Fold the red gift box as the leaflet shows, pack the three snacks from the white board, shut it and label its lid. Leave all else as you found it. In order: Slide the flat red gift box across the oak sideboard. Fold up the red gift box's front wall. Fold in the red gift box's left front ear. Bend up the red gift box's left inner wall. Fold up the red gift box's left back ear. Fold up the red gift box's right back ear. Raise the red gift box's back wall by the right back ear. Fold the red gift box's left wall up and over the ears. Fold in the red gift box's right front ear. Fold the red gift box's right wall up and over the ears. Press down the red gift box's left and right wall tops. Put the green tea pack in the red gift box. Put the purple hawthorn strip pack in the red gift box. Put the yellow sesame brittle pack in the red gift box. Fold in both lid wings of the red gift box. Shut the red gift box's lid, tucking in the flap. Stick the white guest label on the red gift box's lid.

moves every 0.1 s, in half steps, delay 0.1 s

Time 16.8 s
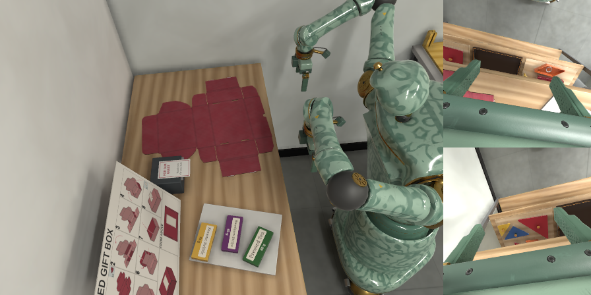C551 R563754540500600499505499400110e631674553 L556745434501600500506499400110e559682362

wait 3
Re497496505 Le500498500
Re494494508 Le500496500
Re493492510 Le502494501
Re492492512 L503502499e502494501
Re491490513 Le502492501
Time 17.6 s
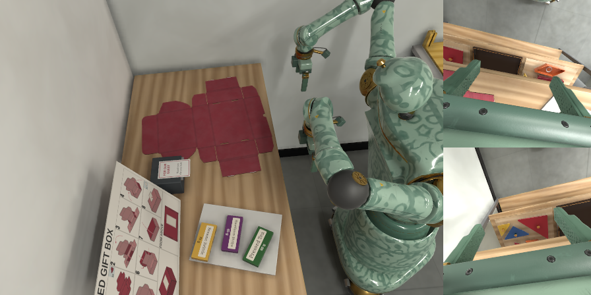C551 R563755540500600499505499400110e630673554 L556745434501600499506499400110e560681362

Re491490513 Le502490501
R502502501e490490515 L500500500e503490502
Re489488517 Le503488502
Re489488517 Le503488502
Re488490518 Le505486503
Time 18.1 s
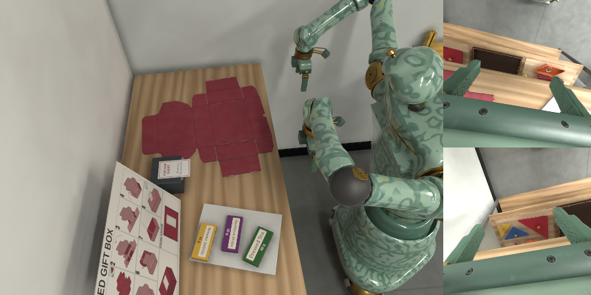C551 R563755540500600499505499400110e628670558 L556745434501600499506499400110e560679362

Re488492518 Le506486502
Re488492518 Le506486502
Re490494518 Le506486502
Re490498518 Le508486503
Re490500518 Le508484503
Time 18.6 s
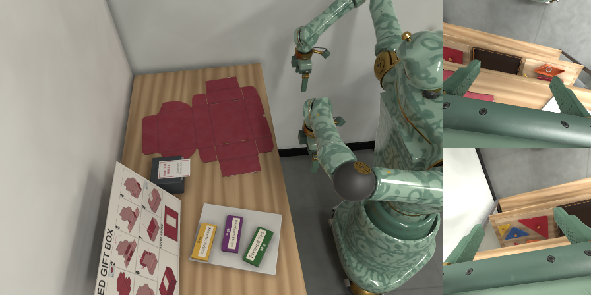C551 R563755540500600499505499400110e625668563 L556745434501600499505499400110e562675363

R500498500500498500500e493504517 Le509484504
Re494508516 Le509486504
R500500500e497512515 Le509486504
R500500500502500501500e501518513 Le508486506
Re505524511 Le508486506
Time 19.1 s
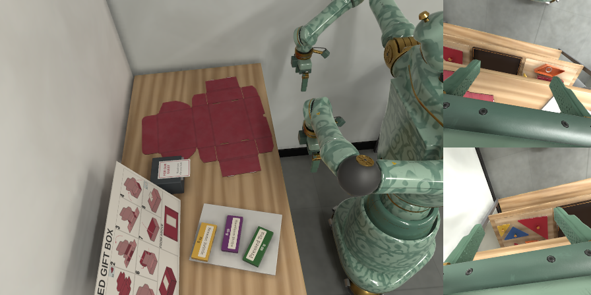C551 R563755540500600499505499400110e624669567 L556745434501600499506499400110e564671364

Re509536511 Le508486506
R499498497e519564508 Le509486504
R501498498e525578502 Le509486504
Re521564495 L501500498e508488506
R502500501e513538492 Le508488506
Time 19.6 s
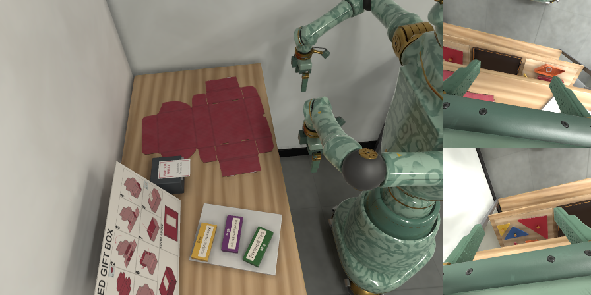C551 R563755540500600499505499400110e627682570 L556745434501600500505499400110e566667366

Re508520491 Le507490504
Re506508492 Le507490504
Re504504493 L500496500e507492504
R502496501e504502493 Le505492503
Re503500495
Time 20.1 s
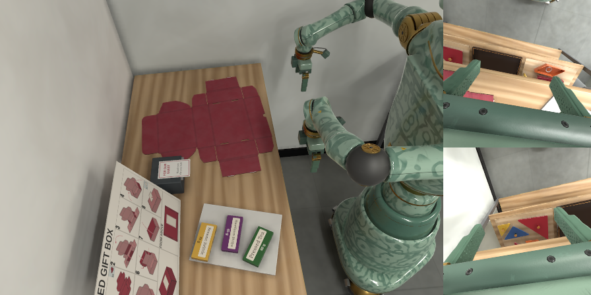C551 R563755539500600499505499400110e630688567 L556745434501600500505500400110e568665367

hold
Re501498498 Le502496501
hold
hold
hold
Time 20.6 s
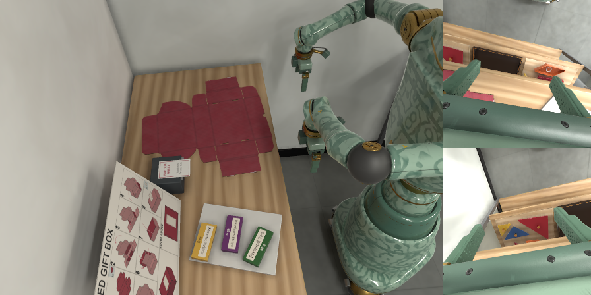C551 R563755540500600499505499400110e630688567 L556745434501600500505500400110e569663367

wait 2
L498500499
L494504498502504504500e502524487
L486508496505506511500e505550472
L475512488508506517500e510572456
L458516477509504526500e518590445
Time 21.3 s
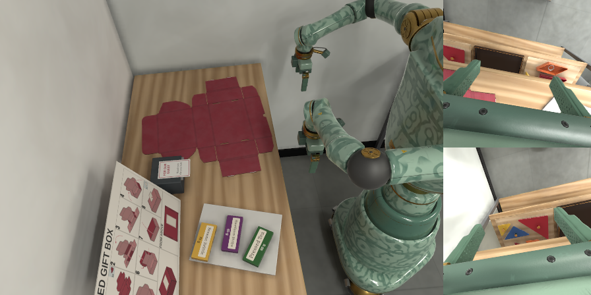C551 R563755540500600499505499400110e630688567 L555746434497600501503501400110e569669365

L441516458507498533500e530600438
L431514434502488537500e542604434
L426510409496480541500e554600435
L429508390490474539500e560590439
L439504379487472537500e560574446
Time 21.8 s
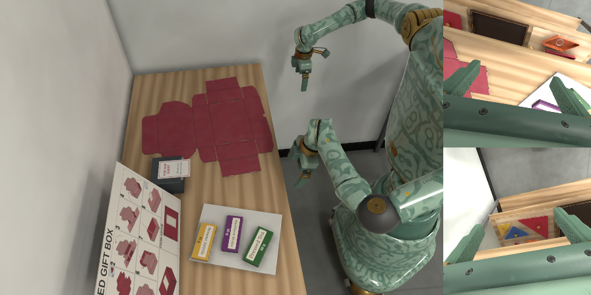C551 R563755540500600499505499400110e630688567 L539750421469595504507506400110e578694349

L457502389484474530500e552556455
L475498416488480521500e537536470
L488498453492488512500e522520486
L497498483
hold
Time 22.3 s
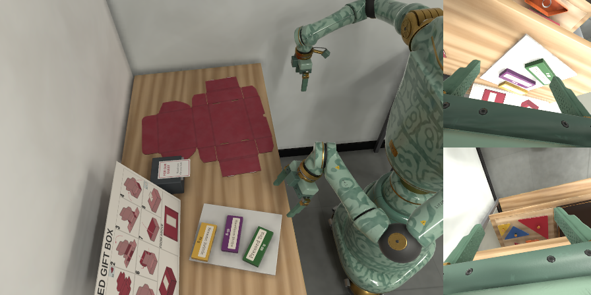C551 R563754540500600499505499400110e630688567 L529750397450586487525500403110e590707339

hold
hold
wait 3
L502496501
hold
L500498500
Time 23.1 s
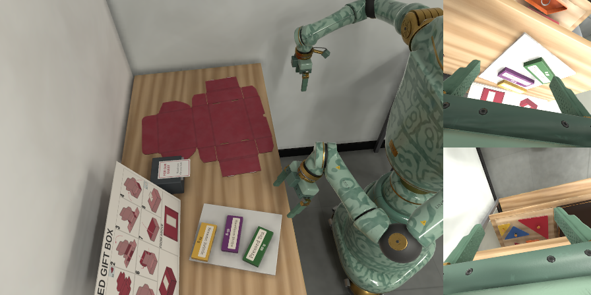C551 R563754540500600499505499400110e630688566 L529750397449585486526500403110e590707339

hold
hold
B503497499
B509491497
B516485494
B519482493
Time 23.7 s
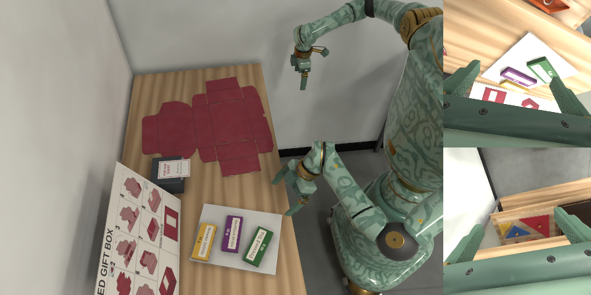C551 R562754542499600500504500400110e629688568 L527750399449585487525500403110e588707341

B518482493
B513487495
B506494497
hold
B501500500
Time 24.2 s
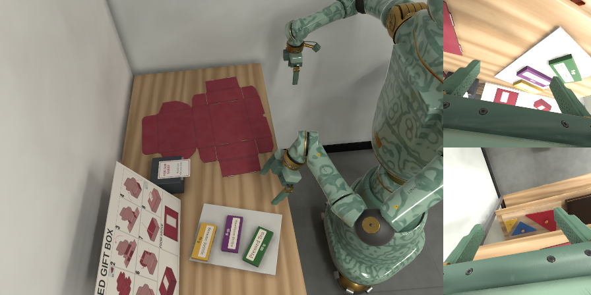C551 R557755551500600499502499400110e624688576 L519750408449585488523500403110e578707349

B502499500
B502497499
B503496499
B504496499
B504496498
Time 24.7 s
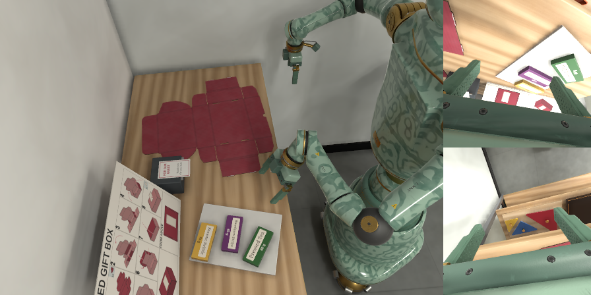C551 R556754552500600499502499400110e624688577 L518750410449585488523500403110e577707350

B505496498
B505495498
B506494498
B506494498
B507494497
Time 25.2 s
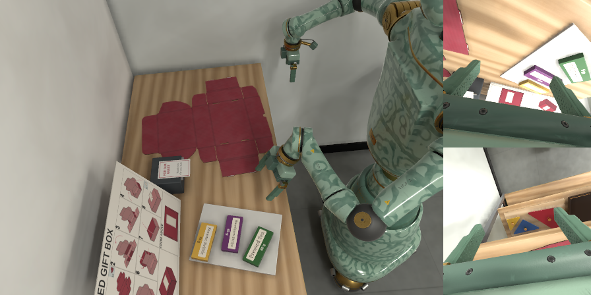C551 R554754555500600499501499400110e622688579 L515750413449585488523500403110e574707353

B507493497
B508493497
B508492497
B508492497
B508492497
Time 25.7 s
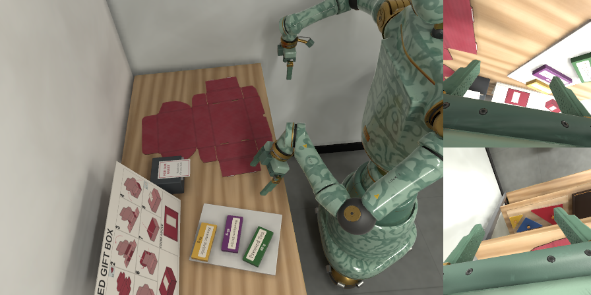C551 R551754560500600499500499400110e619688583 L510750418449585489521500402110e569707357

B508493497
B508493497
B508492497
B507492497
B507493497
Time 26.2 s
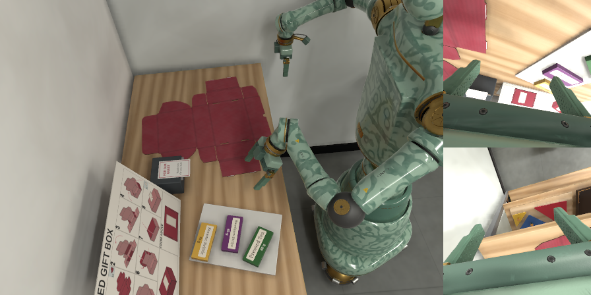C551 R548754564500600499499499400110e616688587 L506750424449585489520500402110e564707362

B507493498
B507493498
B507493498
B507494497
B506495497
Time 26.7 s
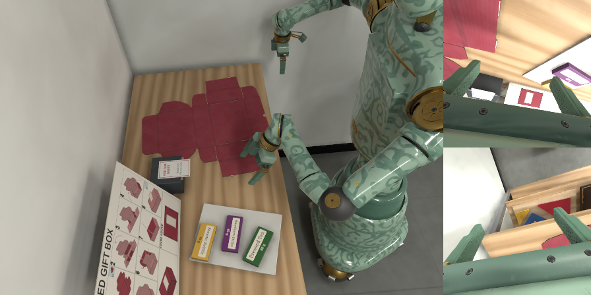C551 R545755569500600499498499400110e614688591 L502750429449585490520500402110e559707367

B505495498
B504495499
B504496499
B504497498
B503497498
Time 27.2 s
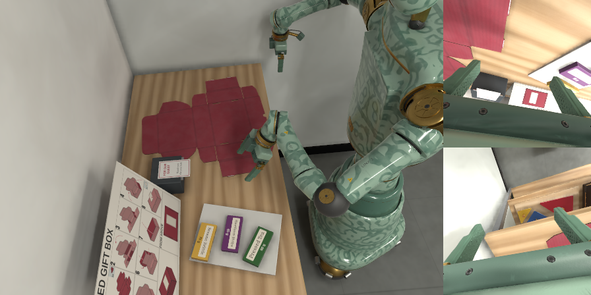C551 R544755572500600499497499400110e612688594 L499750432449585490519500402110e556707370

B502498499
B502498500
hold
hold
hold
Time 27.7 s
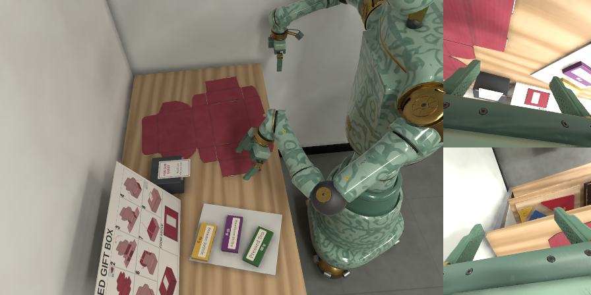C551 R543755573500600499497499400110e612688595 L498750433449585490519500402110e554707371

hold
hold
hold
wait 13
R459506482503496507487 L494506498500500500487
R417510466507492514474 L487514494500500500474
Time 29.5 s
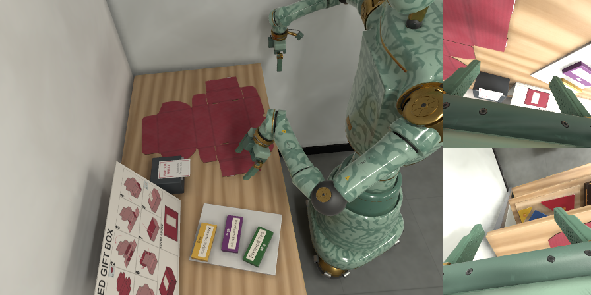C551 R542755573499600500497500400110e612688595 L498750433449585490519500402109e554707371

R393512455509490518500 L483520493
R391512454509490518488 L483518493500500500487
R394512453509490518500 L484518494
R394510453509490518487 L486518496499500502488
R394510453508490520500 L486518496
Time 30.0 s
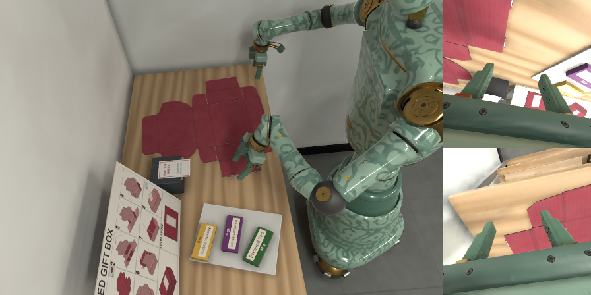C551 R515758561484599506506507400059e595707583 L494755432449585490519500402059e554707372

R393510455508488520487 L484516494502500501487
R393510455508488520500 L486518493
R394510453508490520487 L484518492500500500487
R394510453508490520500 L484518494
R393510455511490519487 L484516494500502500487
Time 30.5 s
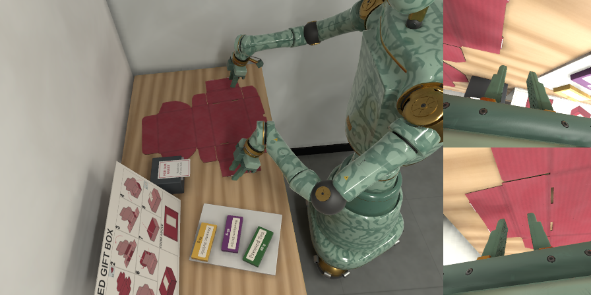C551 R487761549468594510513515402033e576714566 L489760430448585490519500402033e555708373

R395508456511490519500 L484516494
R402508456508490520500 L486516496
R439504473505494513500 L492510497
R478500490
hold
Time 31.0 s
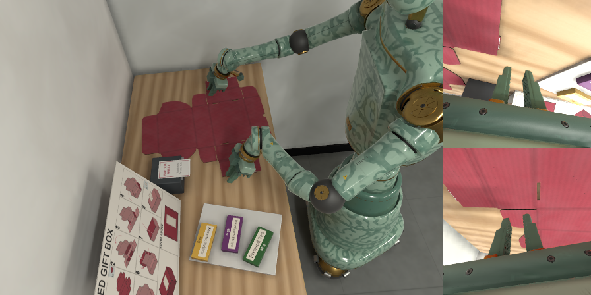C551 R465763539455588514518524405020e561711550 L486764429448585490518500402020e554709374

R502498501
hold
B503497499
B508491496
B514486494
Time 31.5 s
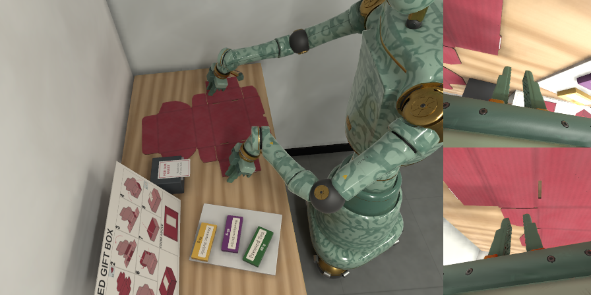C551 R465762540455588514517524405020e561711550 L485764430448585491518500402020e554709374

B518482492
B520480492
B519479492
B517482493
B513487494
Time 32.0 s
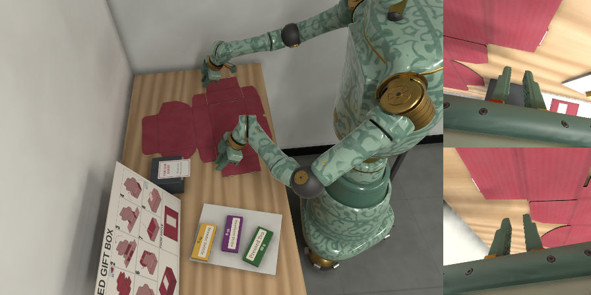C551 R459763554455588515515524404020e555711561 L476764443448585492515500401020e543709386

B507493497
hold
hold
hold
hold
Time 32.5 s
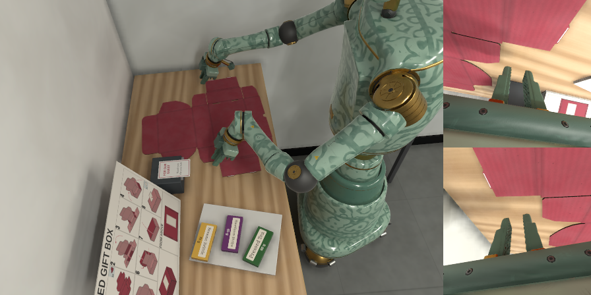C551 R457763559455588516514524404020e552711566 L473764448448585492514500401020e539709391

hold
hold
hold
R501518481500500500480 L501516513500500500480
R499536466 L502532526
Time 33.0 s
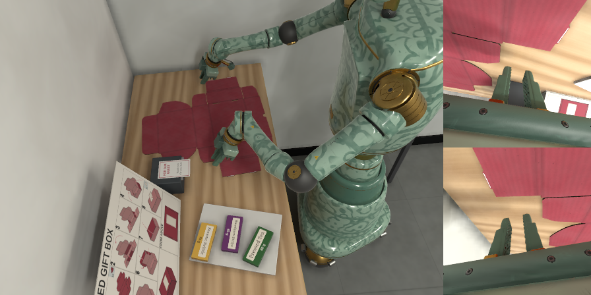C551 R456763559455588516514524404020e552711566 L473764448448585492514500401020e539709391

R497542472 L501540520
R499534490 L500534507
R501526498 L502528501
R502520501 L502520501
L501510498
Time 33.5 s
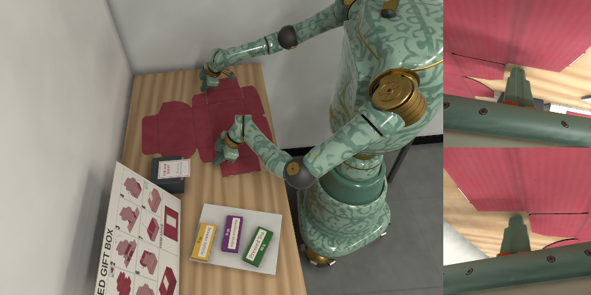C551 R456772554455588516514524404000e551713561 L473773452448585492514500401000e540712396

hold
R502506501500500500500 L501504498500500500500
hold
hold
R518504498500502500500 L508504503
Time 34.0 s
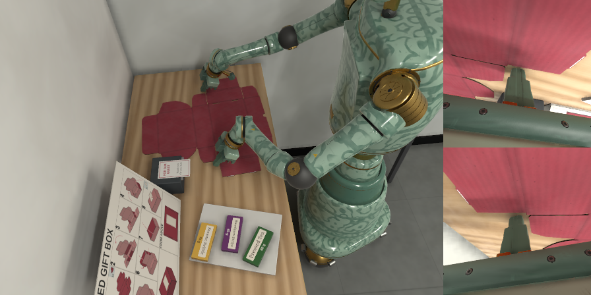C551 R456772554455588515514524404000e551713561 L473773452447585493514500401000e540712396

R536502497501504498500 L516502508500502500500
R547502498501504498500 L523502513500504500500
R550502500499506497500 L527500513499506497500
R548502504499506497500 L527500511499506497500
R545502504499506497500 L524500507501508498500
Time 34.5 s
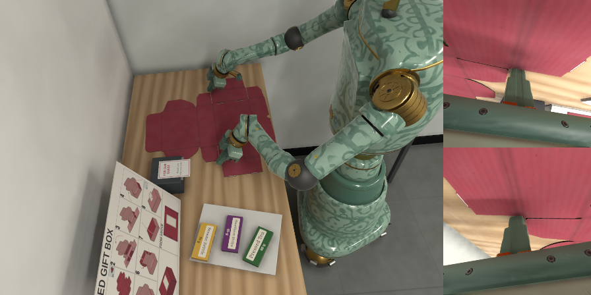C551 R465772554455587517510524404000e558718565 L477773454447584494511500401000e541713395

R547500505499506497500 L523500506501508498500
R544500506501506498500 L523500506500508500500
R529500503 L517500504
R512500501500502500500 Le497494498
R498498503 L497496498
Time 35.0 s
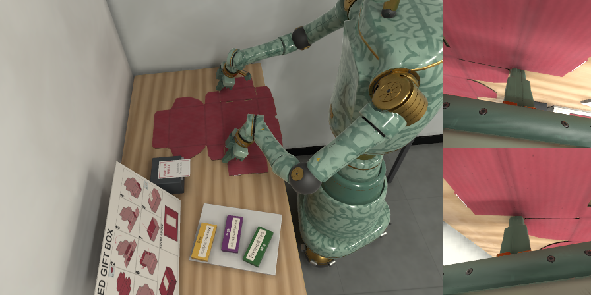C551 R474772555456588520506525403000e567722570 L482773455446584497506500400000e543714393

R494490506 L493488496499502497510
R494470501 L502458504497508498508
R500452493499500497517 L519434518493520496512
R505458475494500494500 L540448537487536491500
R510474453492502490527 L556476552482550488525
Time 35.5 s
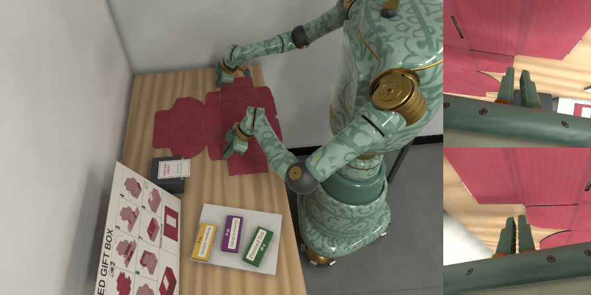C551 R474767555457588519506524403006e566721570 L483766457448585499499498400011e541711391

R512492443490502486500e479502474 L565494561477556487500
R512498438490502486516e478502471 L565496561477558487516
R512500438490502486500 L567498562478560485500
R515500438490502486516 L566496559478558485515
R515500438490502486500 L566498556478558485500e480484547
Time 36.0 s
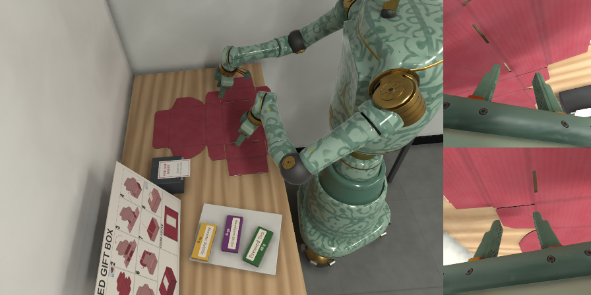C551 R477764539468594511507514401063e561721564 L501762473461592506445482419065e537709397

R512500438490502486517 L565496558478558485515
R512500438490502486500 L566496559478558485500
R512502438490502486515 L567496557478558485515
R514506440490502486500 L567498557478558485500
R514512444491502489503 L562502554477556487507
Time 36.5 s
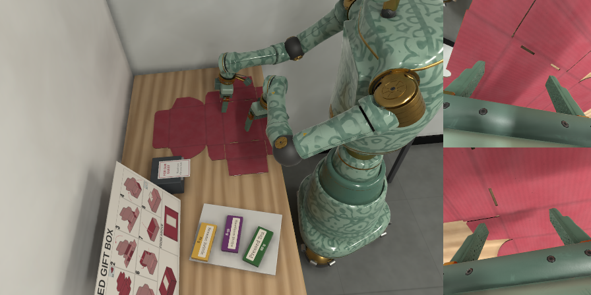C551 R480764523481598503506505400097e556721553 L518761488475597504410479463097e533705411

R508528462493500493500 L550530543482544490500
R505544482496500495500 L538554530488532492500
R502540494 L519550515494516494500
R502526497 L504528505
R501512498 L500512500502500501500
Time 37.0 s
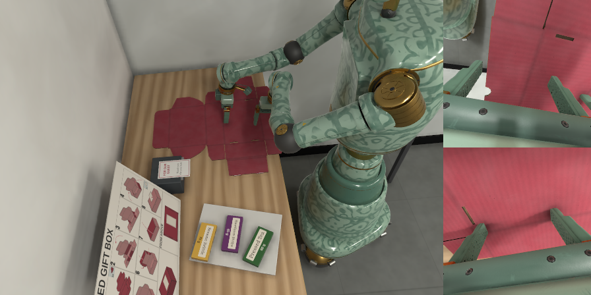C551 R482772516486599499506500400099e555722547 L528770497483599498402483494104e535708425

hold
R502508501
L498498499500500500500
R502508501 L498500499
R502512501 L500512500
R502514501 L500522500
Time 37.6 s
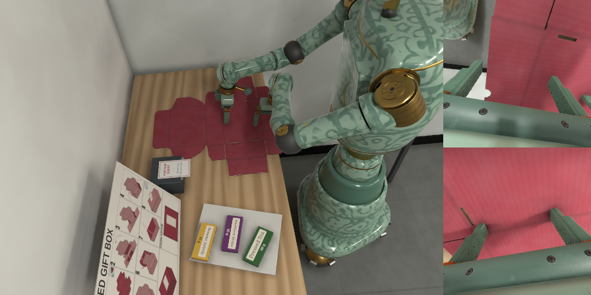C551 R482773516486599498506499400099e555722548 L528771497483598499402483494104e536709425

R502516501 L491520499
L482508498
L482500498
L488494499
L490484501
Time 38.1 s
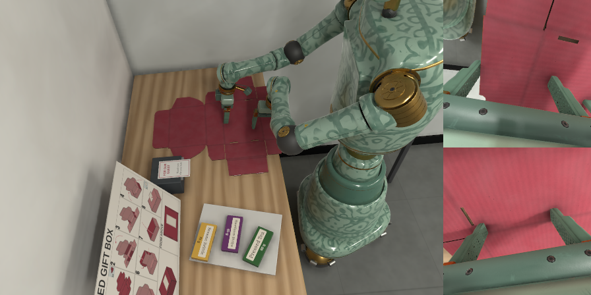C551 R482773516486599498506499400099e555722547 L526775496483599499402483494104e537710425

L490472501
L487466501
L484464499
L477460499503500502500
L469458499508498503500
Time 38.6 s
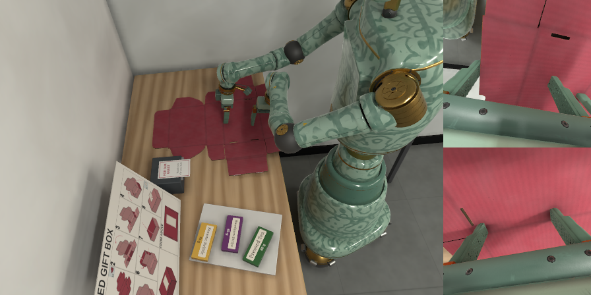C551 R482772516486599498506499400099e555722547 L525768496483599499402483495105e534707424

L461456498511498502500
L455460499509498504480
L456466497510498507500
L458474498510498509468
L457486495511498512500
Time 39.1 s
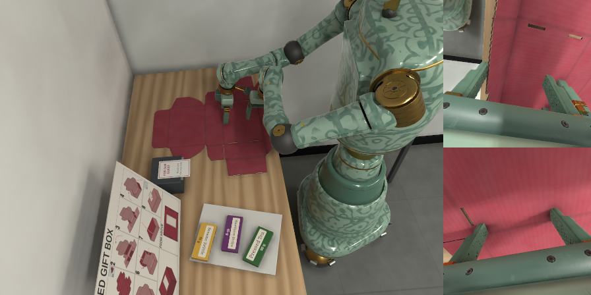C551 R481773516485599498505499400099e555722547 L518759496483598505402483494086e531702419

L455496496513498513483
L459508496513498509500
L465516495512500503496
L469520496507500500500
L472522495504500498500
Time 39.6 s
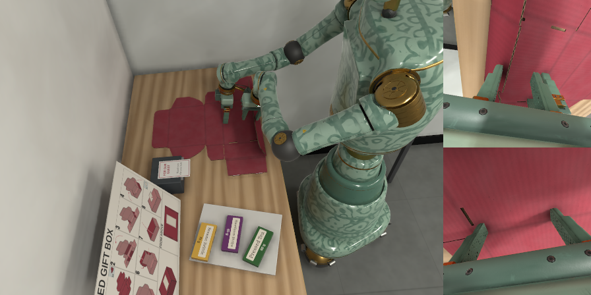C551 R481773516485599498505499400099e555722547 L508758495476595517403477490045e532704414

L478522497
L482520498501502498500
L487518498
L487520498
L488522497
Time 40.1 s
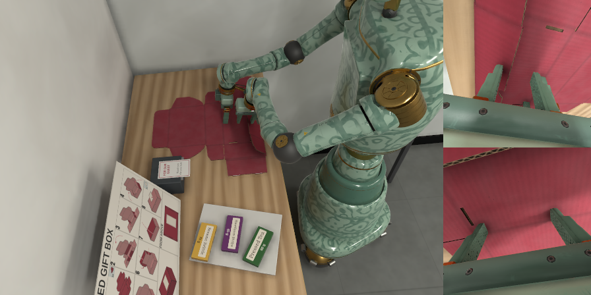C551 R481773516485599498505499400099e555722547 L503762495478596520402480490045e533705414

L489524498499498502500
L488526497
L489528498
hold
hold
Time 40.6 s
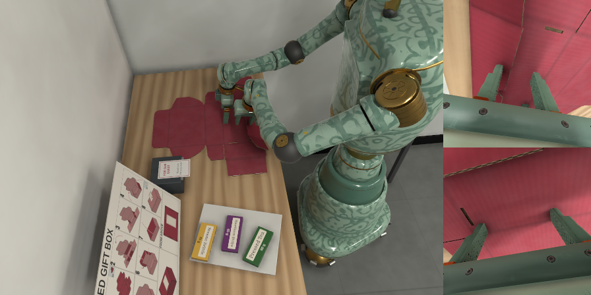C551 R481773516485599498505499400099e555722547 L502764495479596520402481490045e533706414

hold
hold
L494520498
L494520498499500502500
hold
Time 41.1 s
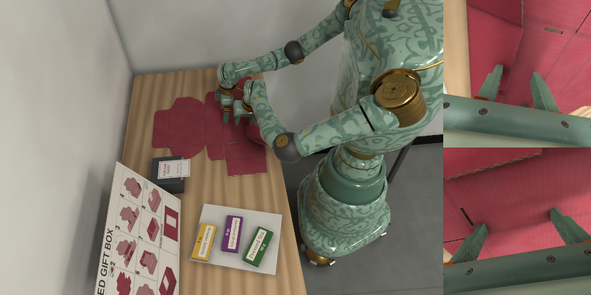C551 R481773516485599498505499400099e555722547 L502764495479596520402481490044e533706414

L497516498
hold
hold
hold
hold
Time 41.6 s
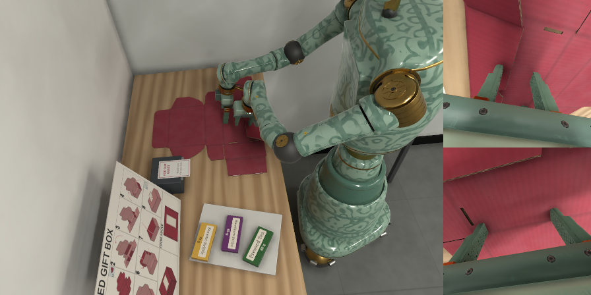C551 R481773516485599498505499400099e555722547 L501765495479596519402480490044e533706414

hold
hold
hold
hold
hold
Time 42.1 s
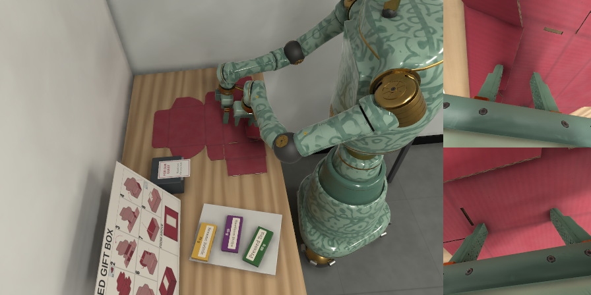C551 R481773516485599498505499400099e555722547 L501765495479596519402480490044e533706414

hold
hold
L508494498498500499500
L520476499499502497500
L539466502495502497500
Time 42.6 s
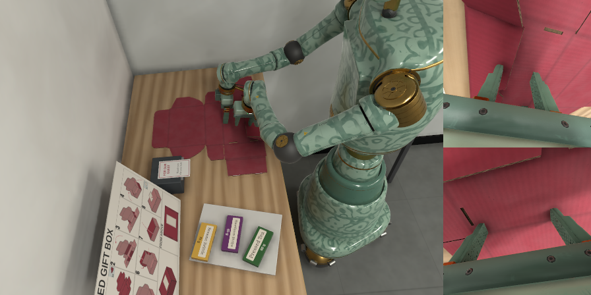C551 R481773516485599498505499400099e555722547 L502765495479596519402480490044e533706414

L555464504489500498500
L569476505486500500500
L569488505486500500500
L545476504484500494500
L524460497485498490488
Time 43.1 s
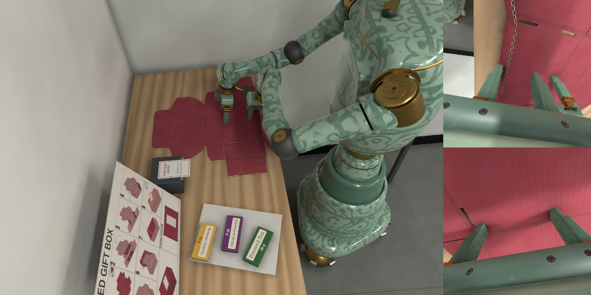C551 R481773516485599498505499400099e555722547 L516758495480597511402481493044e531703417

L530468467489486488500
L551494435492474490475
L563522424497466491500
L561544430499466490495
L545568444499472490500
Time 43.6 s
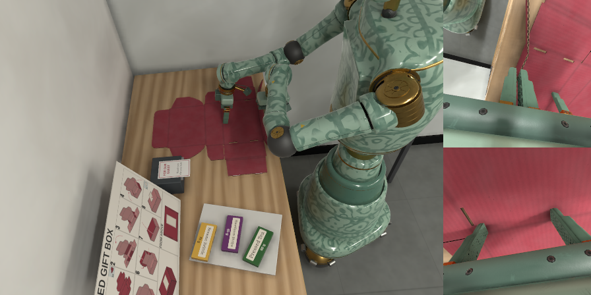C551 R481773516485599498505499400099e555722547 L527754485487599501403488478005e529698412

L525580452501480491500e536554454
L501558455502482494500
L481528456501480498500
L462508460502474501500
L449504465503470499500
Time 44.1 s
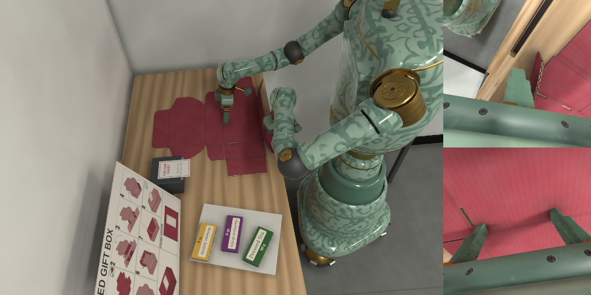C551 R481773516485599498505499400099e555722547 L532768472493600500409494459000e535707399

L438504478503470499500
L434506494502470501500
L436508512502470501500
L443506531504470501500
L453506545507470500500
